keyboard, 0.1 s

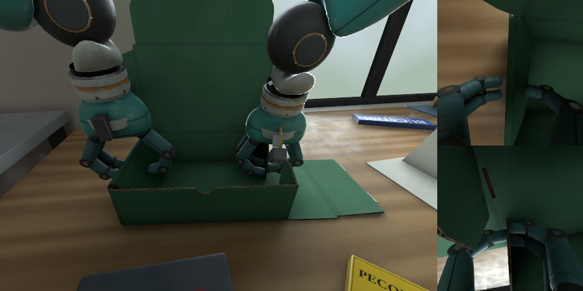R 86 234 316, -2 97 25, -99 -5 11, 0, tips 0 -11 128, 12 4 129, -12 4 129. L -140 210 274, 0 99 16, 100 -1 4, 32, tips 0 30 129, 12 -19 129, -12 -20 130. Base. Head -7 29. Camera 246, 0 49 87, 100 0 0

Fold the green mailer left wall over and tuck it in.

R> r3 w1 L> d1 x7 index 0 1 0
